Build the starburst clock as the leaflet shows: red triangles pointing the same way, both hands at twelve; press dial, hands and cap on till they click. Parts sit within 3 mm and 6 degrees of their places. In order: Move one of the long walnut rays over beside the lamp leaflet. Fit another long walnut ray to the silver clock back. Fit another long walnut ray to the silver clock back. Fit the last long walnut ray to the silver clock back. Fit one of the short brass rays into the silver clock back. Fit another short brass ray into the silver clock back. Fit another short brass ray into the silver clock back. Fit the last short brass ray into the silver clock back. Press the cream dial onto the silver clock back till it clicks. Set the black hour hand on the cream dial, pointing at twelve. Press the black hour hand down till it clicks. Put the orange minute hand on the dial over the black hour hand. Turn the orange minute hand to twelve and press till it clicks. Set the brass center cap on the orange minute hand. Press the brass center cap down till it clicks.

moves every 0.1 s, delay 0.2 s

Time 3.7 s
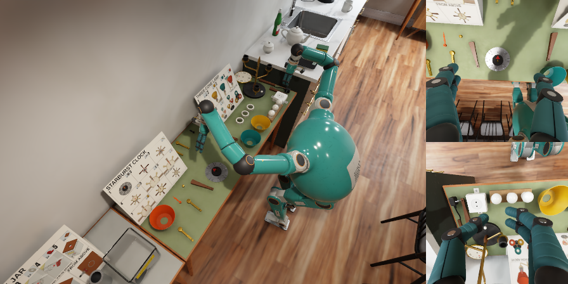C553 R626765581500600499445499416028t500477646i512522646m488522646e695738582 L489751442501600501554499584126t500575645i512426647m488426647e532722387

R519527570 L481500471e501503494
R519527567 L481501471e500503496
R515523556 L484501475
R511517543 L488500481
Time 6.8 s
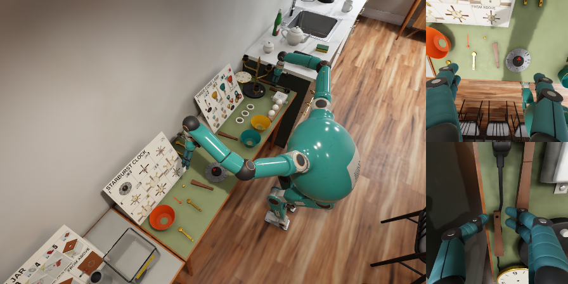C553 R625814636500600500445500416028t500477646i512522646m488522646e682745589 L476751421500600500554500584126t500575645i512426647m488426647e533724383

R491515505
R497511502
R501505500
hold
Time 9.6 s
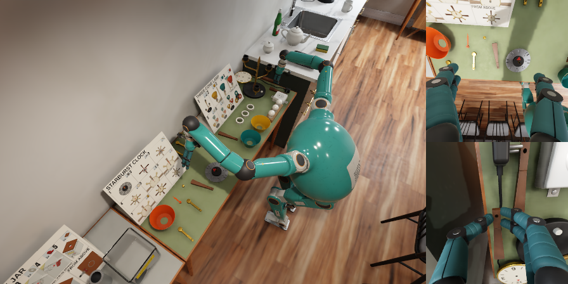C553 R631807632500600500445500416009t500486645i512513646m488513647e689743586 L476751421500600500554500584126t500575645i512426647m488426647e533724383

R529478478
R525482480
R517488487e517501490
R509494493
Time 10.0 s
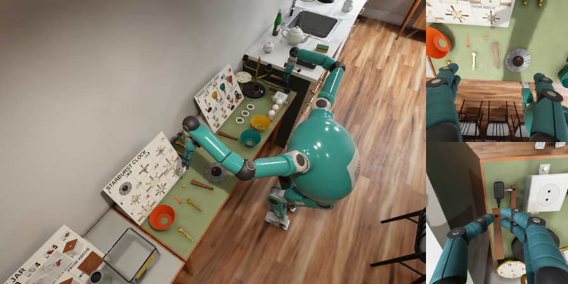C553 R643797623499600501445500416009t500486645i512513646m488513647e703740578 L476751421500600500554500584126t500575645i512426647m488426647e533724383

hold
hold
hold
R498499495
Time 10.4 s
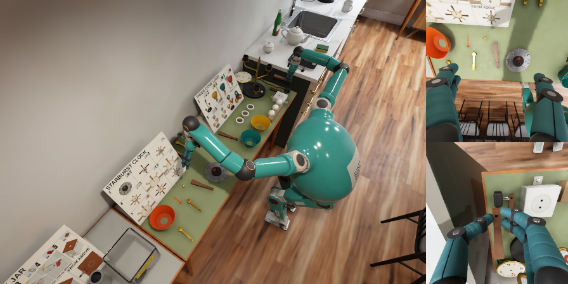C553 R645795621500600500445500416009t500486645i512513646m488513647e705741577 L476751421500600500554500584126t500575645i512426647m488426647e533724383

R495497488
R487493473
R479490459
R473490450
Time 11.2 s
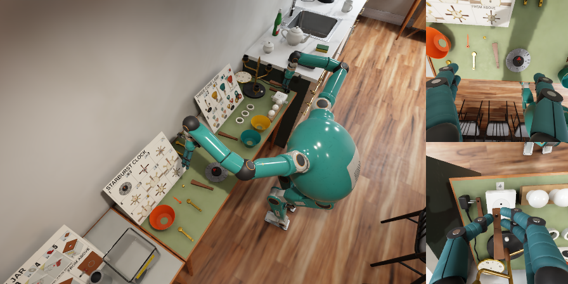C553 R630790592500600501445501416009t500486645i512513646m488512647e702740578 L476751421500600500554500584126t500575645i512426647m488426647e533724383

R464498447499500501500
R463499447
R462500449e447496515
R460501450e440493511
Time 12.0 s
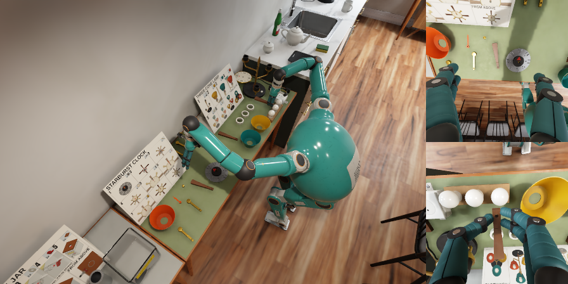C553 R595790547499600501445500416009t500486645i512513646m488512647e657736589 L476751421500600500554500584126t500575645i512426647m488426647e533724383

R454505457
R453505458
R452506459e444499471
R451507461
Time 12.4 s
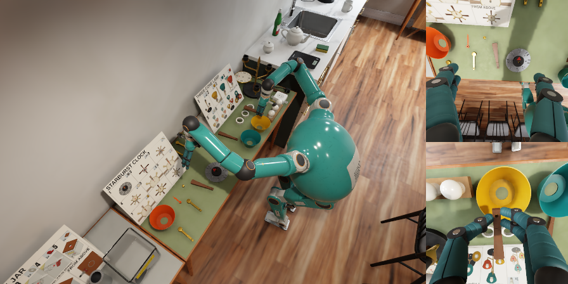C553 R575792528499600501445501416009t500486645i512513646m488512647e627736581 L476751421500600500554500584126t500575645i512426647m488426647e533724383

R451507462
R451509462500500502500
R450510463e460505457
R450511465
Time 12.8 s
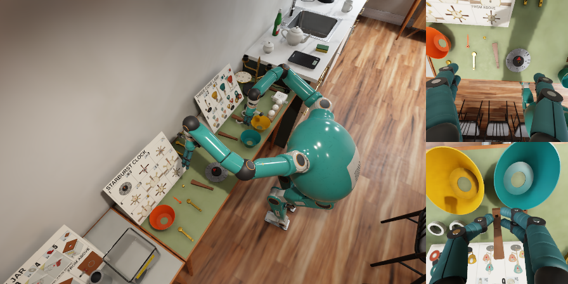C553 R552795511499600501445500416009t500486645i512513646m488512647e604738564 L476751421500600500554500584126t500575645i512426647m488426647e533724383

R450513465
R450518466
R452523467
R459530473
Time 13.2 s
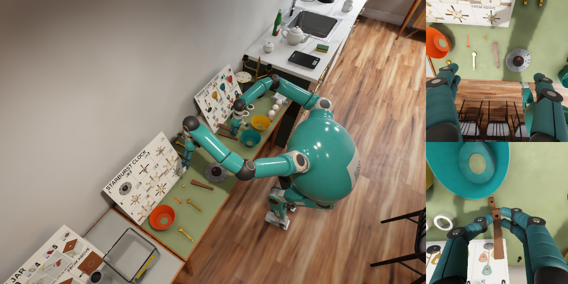C553 R530802495499600501445500416009t500486645i512513646m488512647e588743542 L476751421500600500554500584126t500575645i512426647m488426647e533724383

R468535480
R480532488t500509497i500492497m500491496e493519472
R491524496501500502500e497510488
R496515501
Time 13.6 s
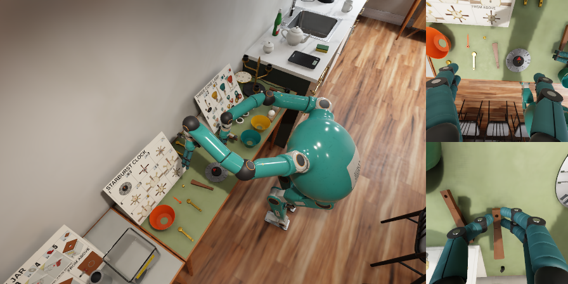C553 R516815485498600501445500416009t500486645i512513646m488512647e581753522 L476751421500600500554500584126t500575645i512426647m488426647e533724383

R499507501
hold
hold
R500500500
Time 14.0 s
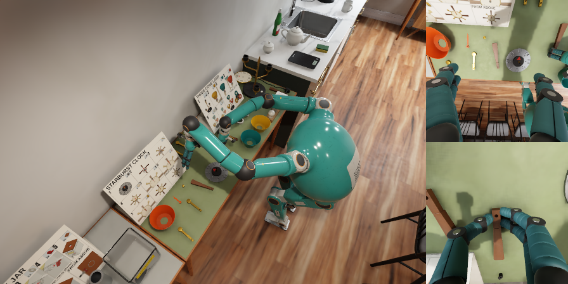C553 R515819485497600502445500416009t500486645i512512646m488512646e581755522 L476751421500600500554500584126t500575645i512426647m488426647e533724383

hold
Rt500507497i500495498m500494497
Rt500502499i500498499m500498499
R500499500t500499500i500501500m500501500
Rt500498500i500502500m500502500
R500497500t500497500i500504500m500503500
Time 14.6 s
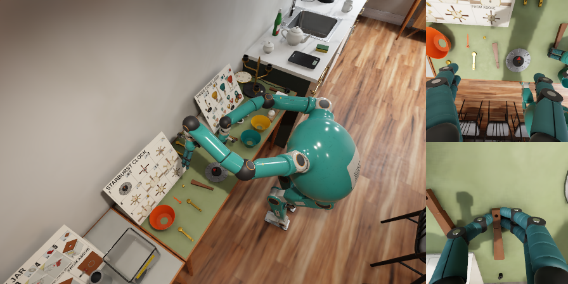C553 R515819485497600502445500416011t500484645i512513646m488513646e581755522 L476751421500600500554500584126t500575645i512426647m488426647e533724383

R500493500t500496500i500504500m500504500
R500487501t500491500i500510500m500510500
R503481504
R509476509m500507500
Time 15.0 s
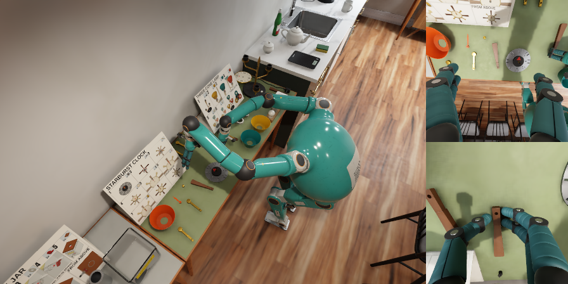C553 R515816485497600502445500416021t500480645i512518646m488518646e581753522 L476751421500600500554500584126t500575645i512426647m488426647e533724383

R522470521
R535467532499500499500e518475554
R544471539i500501500m500501500e525476559
R548477542e532482560
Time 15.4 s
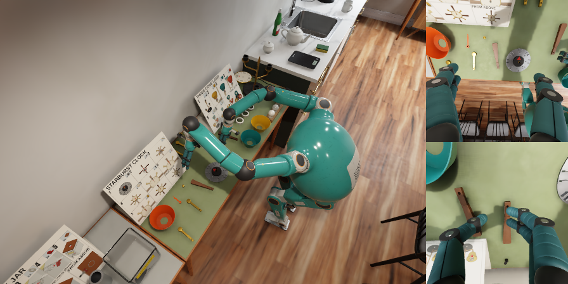C553 R525804494497600502445500416033t500474645i512524646m488524646e586745537 L476751421500600500554500584126t500575645i512426647m488426647e533724383

R550484544e536487556
R550487546e541488552
R550489546499500498500e545492548
R551491547e549495544
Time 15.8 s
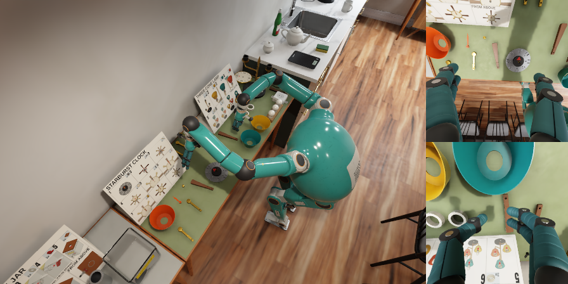C553 R546795513496600502445499416034t500474645i512525646m488525646e603738563 L476751421500600500554500584126t500575645i512426647m488426647e533724383

R549493548
R549494550
R547496551500500498500
R546497552e563501524
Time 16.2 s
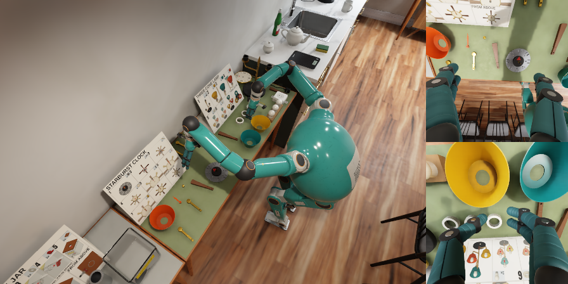C553 R568792533497600501445499416034t500474645i512525646m488525646e627737581 L476751421500600500554500584126t500575645i512426647m488426647e533724383

R545497553e566501518
R544498554e565502511
R542499555500501498500
R540500556
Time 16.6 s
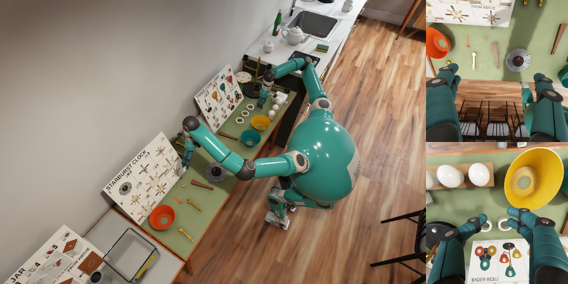C553 R589790557498600500445499416034t500474645i512525646m488525646e656738589 L476751421500600500554499584126t500575645i512426647m488426647e533724383

R538501557500500499500
R537501558
R535502559
R532503559
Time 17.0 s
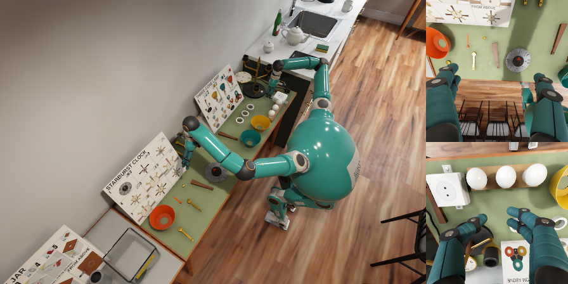C553 R606790582500600499445499417034t500474645i512525646m488525646e680740588 L476751421500600500554500584126t500575645i512426647m488426647e533724383

R530506561
R528511562
R522523555
R516535545
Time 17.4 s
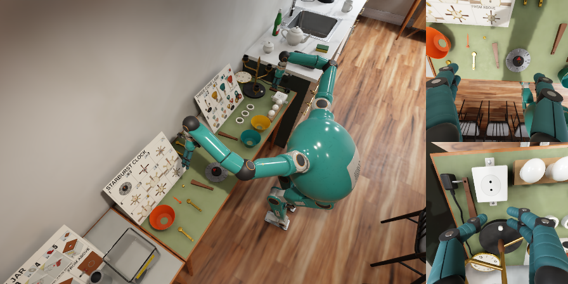C553 R620793609500600499445499417034t500474645i512525646m488525646e690741585 L476751421500600500554500584126t500575645i512426647m488426647e533724383

R509539528
R502536511
R499524501
R499511499
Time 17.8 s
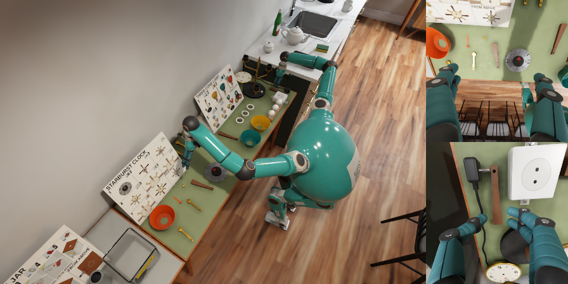C553 R625809622500600499445499417034t500474645i512525646m488525646e690743586 L476751421500600500554500584126t500575645i512426647m488426647e533724383

R499504500
hold
hold
hold
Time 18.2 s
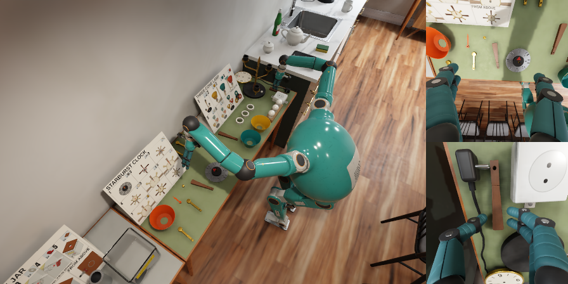C553 R625812622500600500445500417034t500474645i512525646m488525646e689743586 L476751421500600500554500584126t500575645i512426647m488426647e533724383

hold
R500502500t500501500m500499500
R500506500t500505499i500497500m500496499
R500514500500499500500t500502500i500499500m500499500
R500518500t500505498i500496499m500496499
R500514500t500498501i500500501m500501501
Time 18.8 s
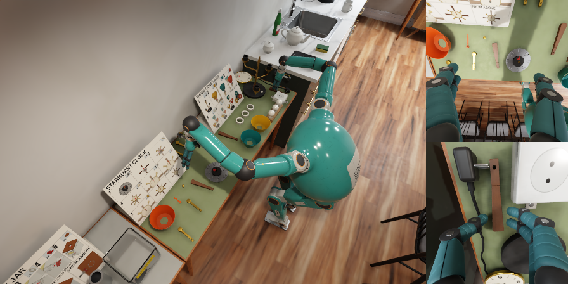C553 R625815622500600500445500416029t500477645i512523646m488523646e689744586 L476751421500600500554500584126t500575645i512426647m488426647e533724383

R500508500
Rt500497501i500501501
hold
hold
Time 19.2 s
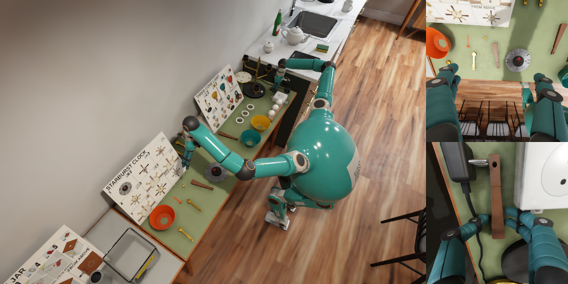C553 R625819622500600500446500416031t500475645i512523647m488524647e688744587 L476751421500600500554500584126t500575645i512426647m488426647e533724383

R500501500t500505500i500494500m500494500
hold
Rt500505500i500494500m500494500
R500499500t500505500i500494500m500494500
Rt500505500i500494500m500494500
Rt500500499i500494500m500499500
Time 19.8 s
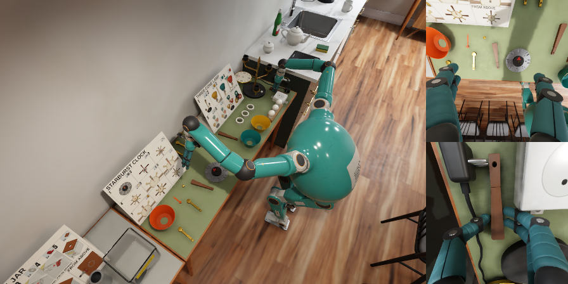C553 R625819622500600500446500416020t500480645i512518647m488518647e688744587 L476751421500600500554500584126t500575645i512426647m488426647e533724383

Rt500503498i500497498m500497498
Rt500508497i500495497m500494497
Rt500513496i500493497m500491497
R498499499i500493497
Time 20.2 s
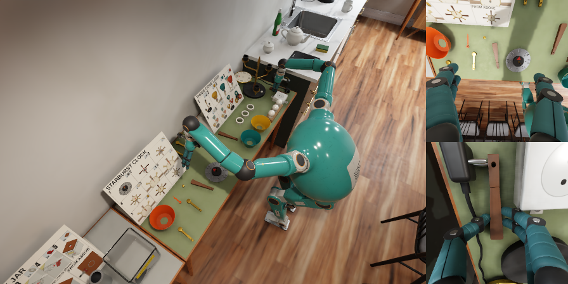C553 R625819622500600500446500416018t500480645i512515647m488516647e688744587 L476751421500600500554500584126t500575645i512426647m488426647e533724383

R497498499
R497495499i500492497m500491497
R499490499t500510496
R499479498
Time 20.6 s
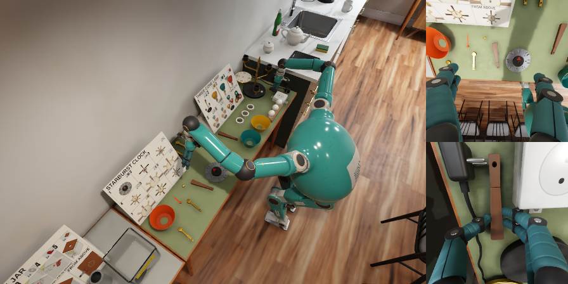C553 R624819621500600500446500416016t500482645i512515647m488516647e688744587 L476751421500600500554500584126t500575645i512426647m488426647e533724383

R498467496
R498460492
R499459487
R498464477500502500500
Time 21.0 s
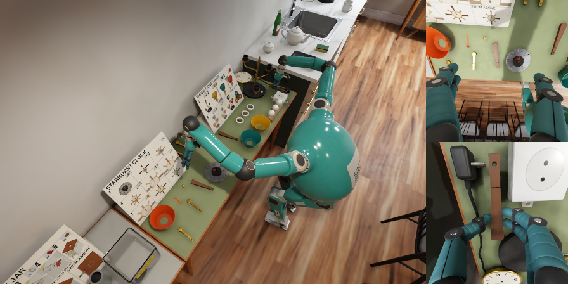C553 R623807620500600500445500416016t500482645i512515647m488516647e690743586 L476751421500600500554500584126t500575645i512426647m488426647e533724383

R495470469500505500500
R491479463499515500500
R487487460499526500500
R485492460499536499500
